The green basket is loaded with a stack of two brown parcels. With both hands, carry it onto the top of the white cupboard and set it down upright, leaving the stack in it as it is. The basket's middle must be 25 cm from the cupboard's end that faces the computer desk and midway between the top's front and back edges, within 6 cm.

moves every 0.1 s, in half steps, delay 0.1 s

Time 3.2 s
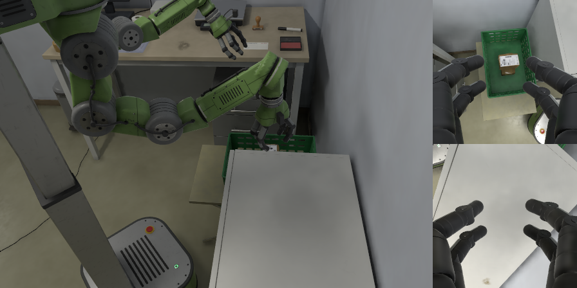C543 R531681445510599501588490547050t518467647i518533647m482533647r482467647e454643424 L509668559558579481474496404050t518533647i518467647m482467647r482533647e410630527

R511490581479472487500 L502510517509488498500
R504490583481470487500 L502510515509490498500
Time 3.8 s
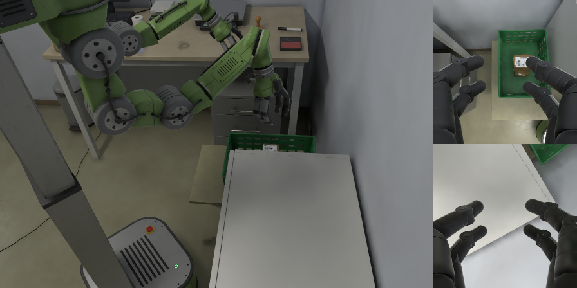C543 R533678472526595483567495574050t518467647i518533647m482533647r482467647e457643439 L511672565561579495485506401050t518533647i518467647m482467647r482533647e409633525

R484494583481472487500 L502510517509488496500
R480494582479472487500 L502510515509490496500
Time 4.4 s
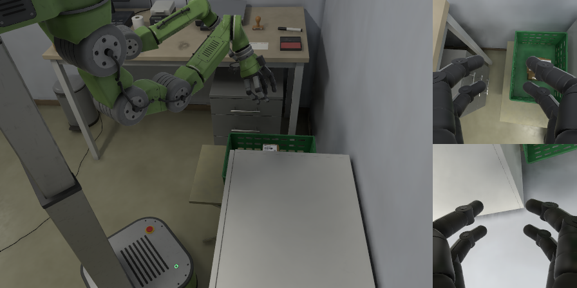C543 R528677498546584471541509591050t518467647i518533647m482533647r482467647e454641456 L513676571563577510497515401050t518533647i518467647m482467647r482533647e408636523

R473496568478476488500 L503508513507490498500
R479496552483482492500 L504506509507492498500
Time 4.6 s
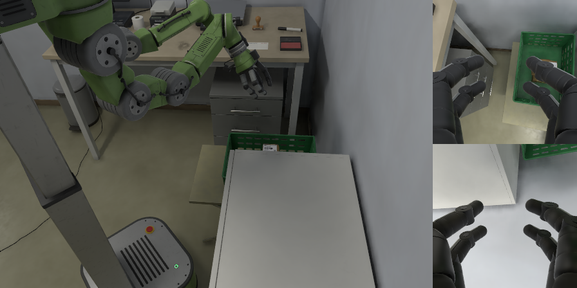C543 R525676506552579468534515593050t518467647i518533647m482533647r482467647e452639461 L514677573563576514501518402050t518533647i518467647m482467647r482533647e409637522

R485496535487486493500 L501504504
R492498517 L500500502502498499500
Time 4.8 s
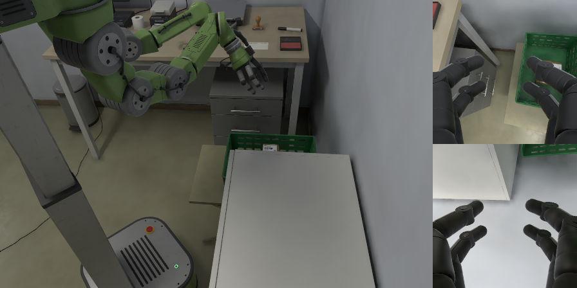C543 R524676510556576467530519594050t518467647i518533647m482533647r482467647e451638464 L514678574564575517503519402050t518533647i518467647m482467647r482533647e409637522

R495498505499496498500
hold
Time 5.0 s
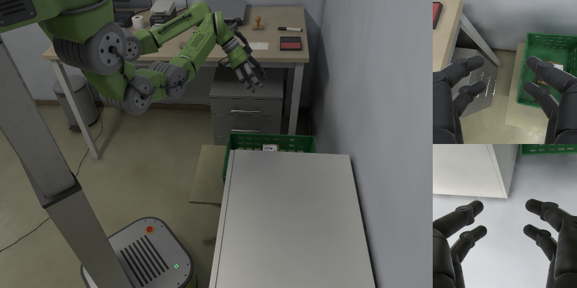C543 R523676511557575467528520594050t518467647i518533647m482533647r482467647e451638464 L514678574564575517503520402050t518533647i518467647m482467647r482533647e409637522

R499500496500500500500 L499498496
hold
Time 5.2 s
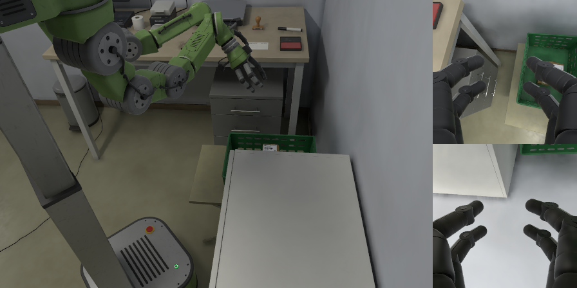C543 R523676511557575467528520594050t518467647i518533647m482533647r482467647e451638464 L514678574564575517503520402050t518533647i518467647m482467647r482533647e408637522

hold
hold
hold
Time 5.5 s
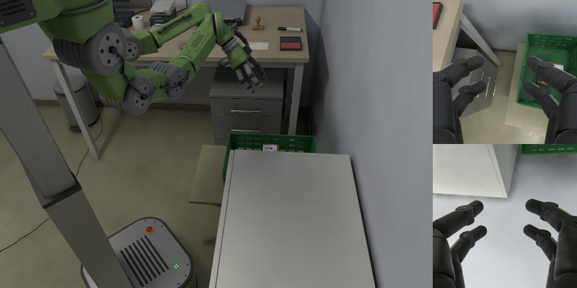C543 R523676511557575467528520594050t518467647i518533647m482533647r482467647e451638464 L514678574564575517503520402050t518533647i518467647m482467647r482533647e408637522

R499496496 L497496497
hold
hold
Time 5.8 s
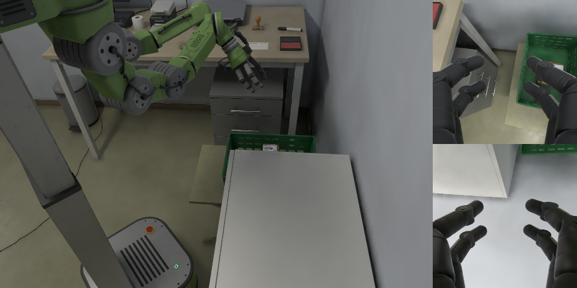C543 R524676511557575467528520594050t518467647i518533647m482533647r482467647e451638464 L514678574564575517503520402050t518533647i518467647m482467647r482533647e408637522

hold
hold
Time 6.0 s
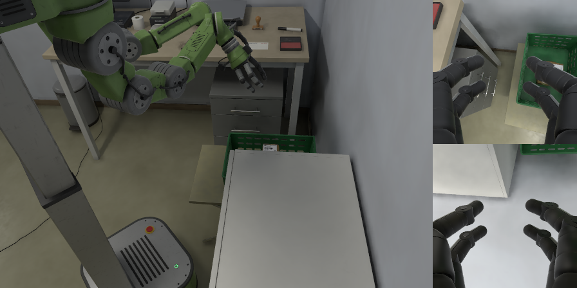C543 R524676511557575467528520594050t518467647i518533647m482533647r482467647e451638464 L514678574564575517503520402050t518533647i518467647m482467647r482533647e408637522

R499502498 L499500498
R499506498e501498502 L499506498e504510501
R497512497 L499512498e504518501
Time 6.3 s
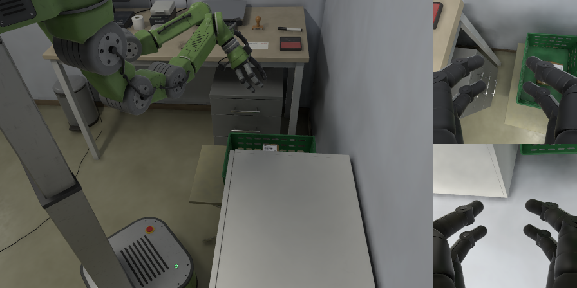C543 R524676511557575467528520594050t518467647i518533647m482533647r482467647e451638464 L514678574564575517503520402050t518533647i518467647m482467647r482533647e408638522

R497518497 L499518498e504522501
R499524498 L499524498e504526501
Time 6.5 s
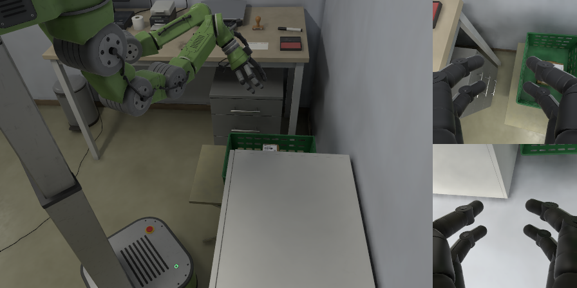C543 R523678511557575467528520594050t518467647i518533647m482533647r482467647e451640464 L514680574564575517503520402050t518533647i518467647m482467647r482533647e408641522

R500532498e505544505 L499532498e504532501
R500538498e503550503 L499538498e502538500
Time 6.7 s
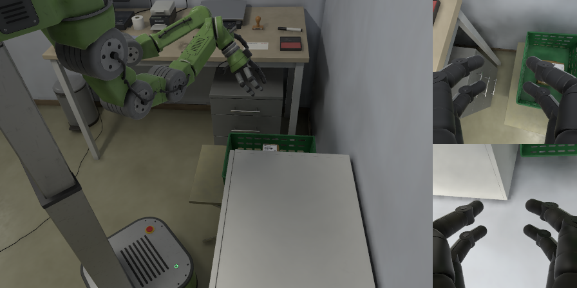C543 R523681511557575467528520594050t518467647i518533647m482533647r482467647e451645464 L514683574564575517503520402050t518533647i518467647m482467647r482533647e408644522

R499542498e503550503 L499542498e504544501
R499548498e503550503 L499548498e504550501
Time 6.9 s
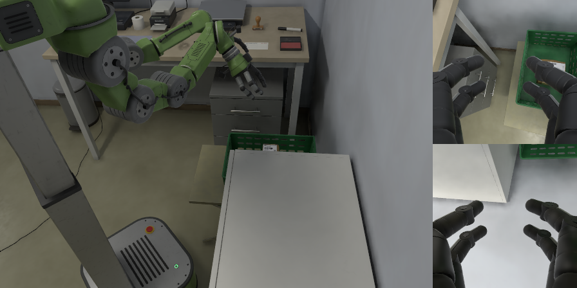C543 R524686511557575467528520594050t518467647i518533647m482533647r482467647e451650464 L514687574564575517503520402050t518533647i518467647m482467647r482533647e408649522

R498554500e501552502 L499554498e504552501
R498558500e501550502 L498558500e504550501
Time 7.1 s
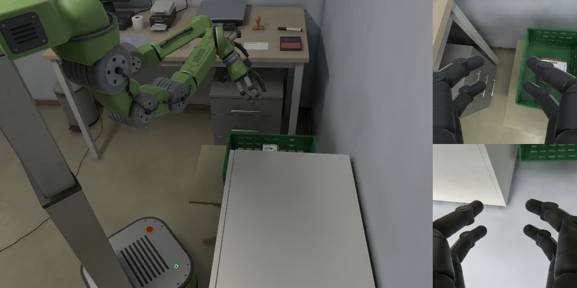C543 R523691511557575467528520594050t518467647i518533647m482533647r482467647e451656464 L514693574564575517503520402050t518533647i518467647m482467647r482533647e408655522

R499554498e502546500 L498554500e504548501
R499550498e502544500 L499548498e504546501
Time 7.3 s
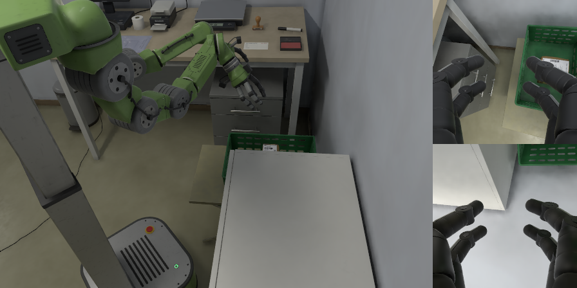C543 R523698511557575467528520594050t518467647i518533647m482533647r482467647e451661464 L514700574564575517503520402050t518533647i518467647m482467647r482533647e408660522

R499544498e501544502 L499542498e504544501
R499542498e501544502 L499542498e504544501
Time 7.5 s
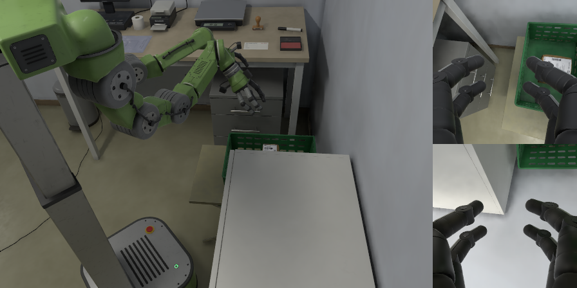C543 R523703511557575467528520594050t518467647i518533647m482533647r482467647e451666464 L514705574564575517503520402050t518533647i518467647m482467647r482533647e408665522

R499542498e501544502 L499542498e504542501
R499544498e501544502 L499544498e504542501
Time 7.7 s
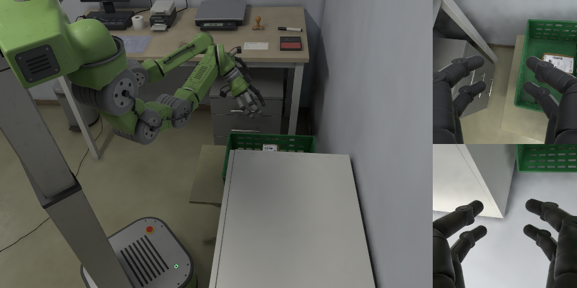C543 R523708511557575467528520594050t518467647i518533647m482533647r482467647e451671464 L514710574564575517503520402050t518533647i518467647m482467647r482533647e408670522

R499544498e501542502 L499544498e504544501
R499542498e501542502 L499542498e504542501
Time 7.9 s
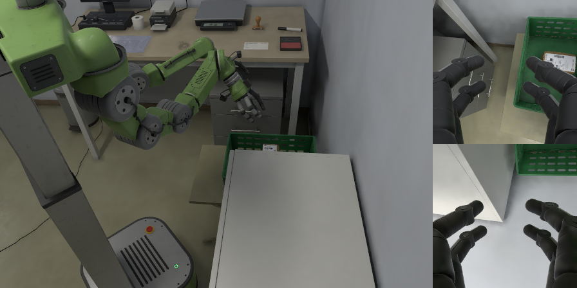C543 R523713511557575467528520594050t518467647i518533647m482533647r482467647e451676464 L514715574564575517503520402050t518533647i518467647m482467647r482533647e408675522

R499540498e503542503 L499538498e504540501
R499540498e503542503 L499540498e504542501
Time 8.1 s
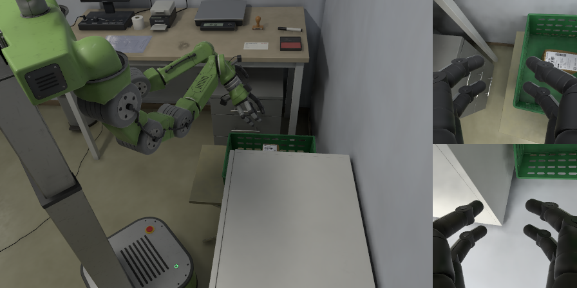C543 R523717511557575467528520594050t518467647i518533647m482533647r482467647e451681464 L514719574564575517503520402050t518533647i518467647m482467647r482533647e408680522

R499544498e501542502 L498544500e504544501
R499544498e501542502 L498542500e504542501
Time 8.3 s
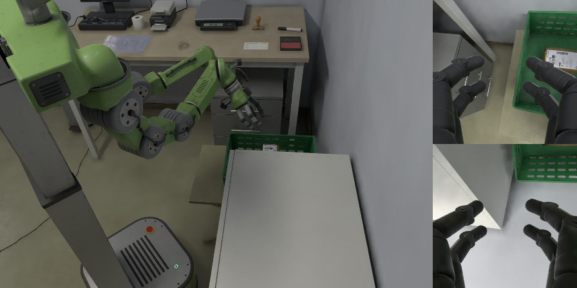C543 R523722511557575467528520594050t518467647i518533647m482533647r482467647e451685464 L514724574564575517503520402050t518533647i518467647m482467647r482533647e408684522

R499540498e503540503 L498540500e504540501
R499538498e503540503 L499538498e504540501
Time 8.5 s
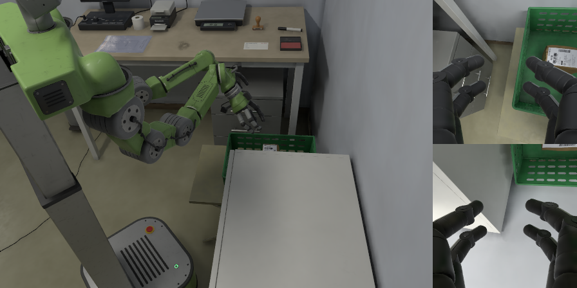C543 R523727511557575467528520594050t518467647i518533647m482533647r482467647e451690464 L514729574564575517503520402050t518533647i518467647m482467647r482533647e408689522

R499540498e503540503 L499540498e504542501
R500542498e503540503 L499540498e504542501
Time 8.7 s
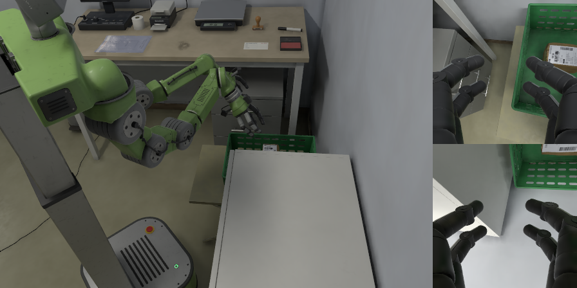C543 R523731511557575467528520594050t518467647i518533647m482533647r482467647e451694464 L514733574564575517503520402050t518533647i518467647m482467647r482533647e408694522

R500540500e503540503 L499540498e504540501
R498540500e501540502 L500540498e504540501
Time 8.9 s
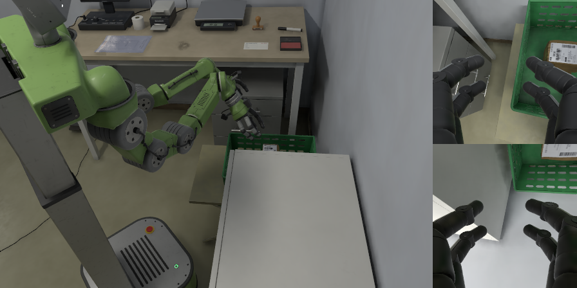C543 R524736511557575467528520594050t518467647i518533647m482533647r482467647e451699464 L514738574564575517503520402050t518533647i518467647m482467647r482533647e408698522

R499540498e501540502 L499540498e504540501
R499540498e501540502 L498540500e504540501
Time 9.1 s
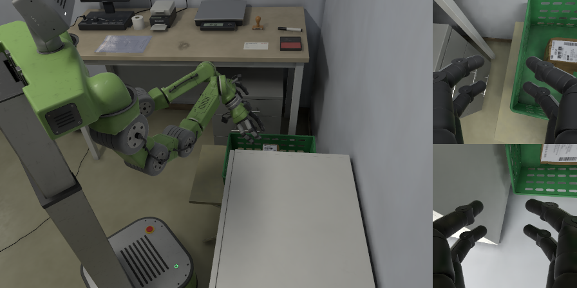C543 R523740511557575467528520594050t518467647i518533647m482533647r482467647e451703464 L514742574564575517503520402050t518533647i518467647m482467647r482533647e408703522

R499540498e501540502 L498540500e504540501
R499540498e501540502 L499538498e504540501
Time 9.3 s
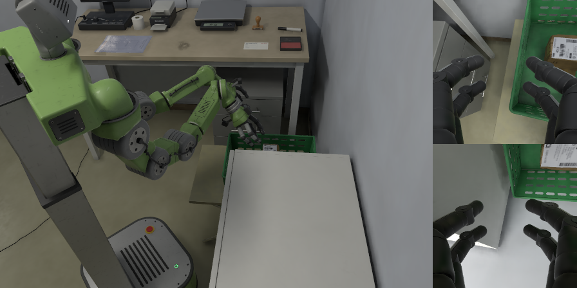C543 R523745511557575467528520594050t518467647i518533647m482533647r482467647e451708464 L514747574564575517503520402050t518533647i518467647m482467647r482533647e408707522

R499538498e501540502 L499538498e504538501
R498538500e501540502 L499538498e504538501
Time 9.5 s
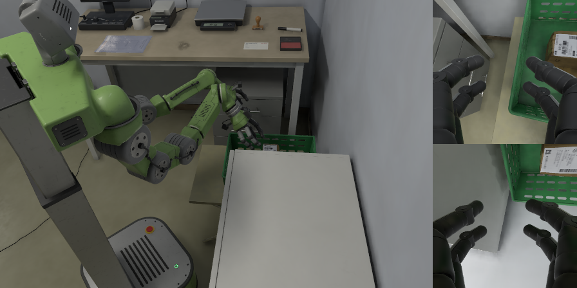C543 R523749511557575467528520594050t518467647i518533647m482533647r482467647e451712464 L514751574564575517503520402050t518533647i518467647m482467647r482533647e408711522

R498538500e501540502 L498538500e504540501
R500540498e501540502 L500538500e504540501
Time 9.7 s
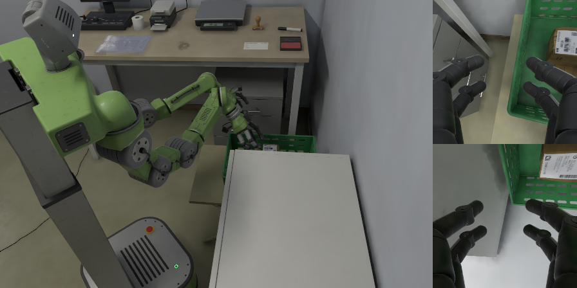C543 R523754511557575467528520594050t518467647i518533647m482533647r482467647e451717464 L514755574564575517503520402050t518533647i518467647m482467647r482533647e408716522

R500540498e501540502 L500540498e504540501
R499540498e501540502 L499540498e502540500
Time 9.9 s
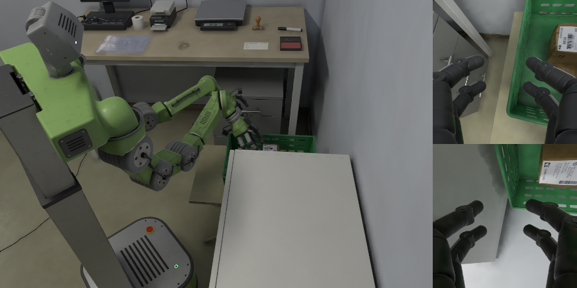C543 R523758511557575467528520594050t518467647i518533647m482533647r482467647e451721464 L514760574564575517503520402050t518533647i518467647m482467647r482533647e408720522

R499540498e501540502 L499540498e502540500
R499540498e501540502 L498540500e502540500
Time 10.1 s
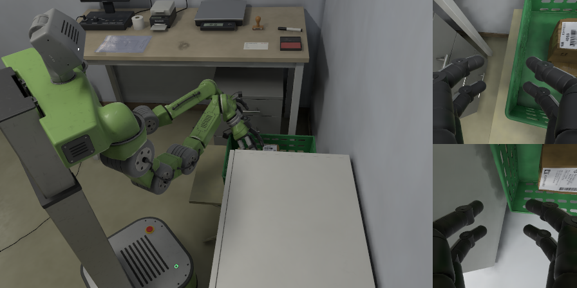C543 R523762511557575467528520594050t518467647i518533647m482533647r482467647e451726464 L514764574564575517503520402050t518533647i518467647m482467647r482533647e408725522

R498540500e501540502 L499540498e504540501
R498536500e501538502 L499536498e504540501
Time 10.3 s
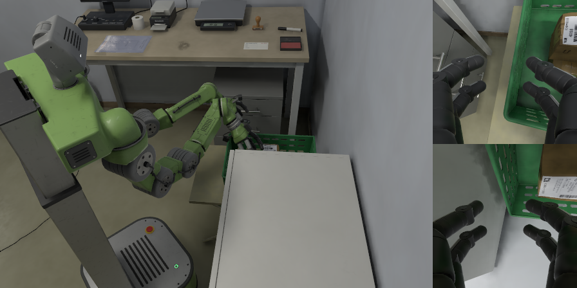C543 R523767511557575467528520594050t518467647i518533647m482533647r482467647e451730464 L514769574564575517503520402050t518533647i518467647m482467647r482533647e408729522

R500530498e503536503 L500530498e504538501
R500522498e503532503 L500522500e504532501
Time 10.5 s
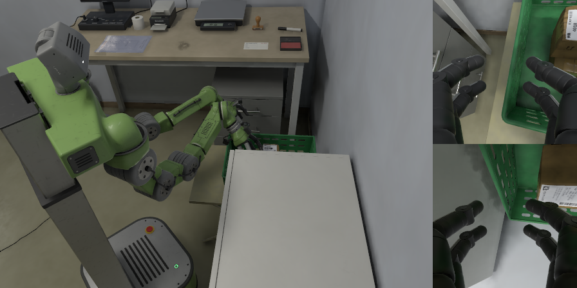C543 R523771511557575467528520594050t518467647i518533647m482533647r482467647e451734464 L514773574564575517503520402050t518533647i518467647m482467647r482533647e408733522

R499516498e501522502 L498514500e504520501
R498510500e501510502 L498508500e502510500
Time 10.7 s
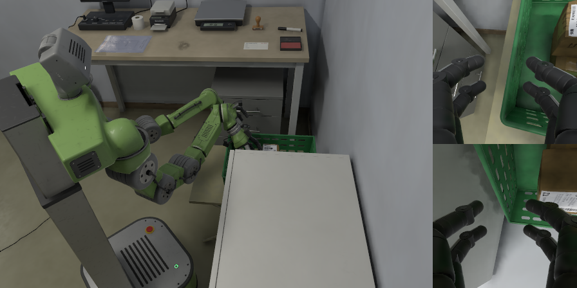C543 R524773511557575467528520594050t518467647i518533647m482533647r482467647e451737464 L514775574564575517503520402050t518533647i518467647m482467647r482533647e408736522

hold
hold
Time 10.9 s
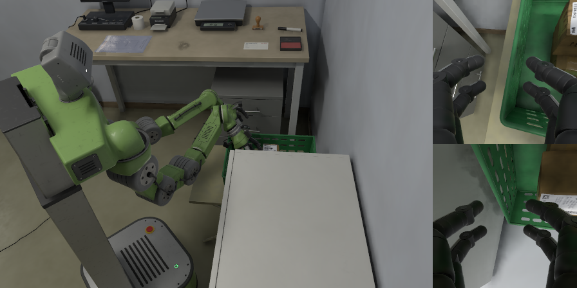C543 R523774511557575467528520594050t518467647i518533647m482533647r482467647e451737464 L514776574564575517503520402050t518533647i518467647m482467647r482533647e408736522

L500502498t500499500i500501500m500501500r500499500
L508520500t500495500i500505500m500505500r500495500
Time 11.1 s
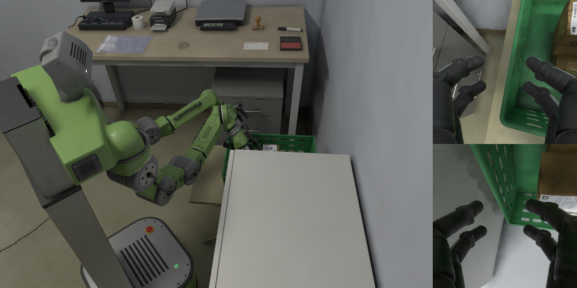C543 R523774511557575467528520594050t518467647i518533647m482533647r482467647e451737464 L514776574564575517503520402050t518533647i518467647m482467647r482533647e409736522

L518540500
L527562500t500494500i500505500m500505500r500495500
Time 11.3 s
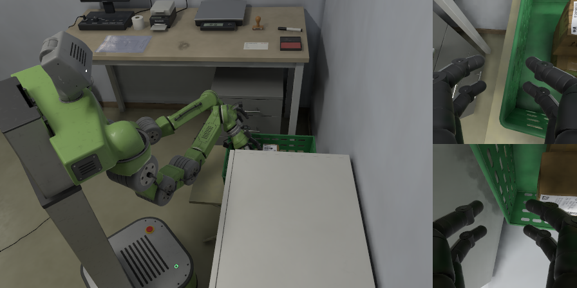C543 R523774511557575467528520594050t518467647i518533647m482533647r482467647e451737464 L515779574564575517503520402045t518530647i518469647m482469647r482531647e410736523

L533572500t500494500i500506500m500506500r500494500
L534576496t500494500i500506500m500506500r500494500
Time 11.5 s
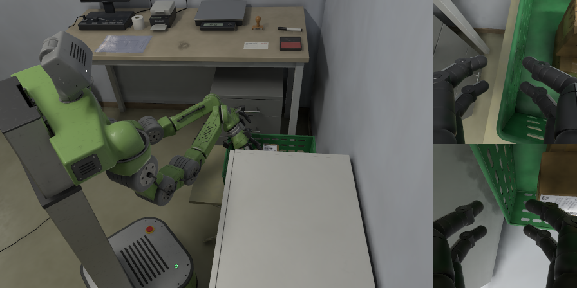C543 R523774511557575467528520594050t518467647i518533647m482533647r482467647e451737464 L519786574564575517503519402039t518527647i518472647m482472647r482528647e413736524

L530570495t500494500i500506500m500506500r500494500
L522554493t500494500i500506500m500506500r500494500
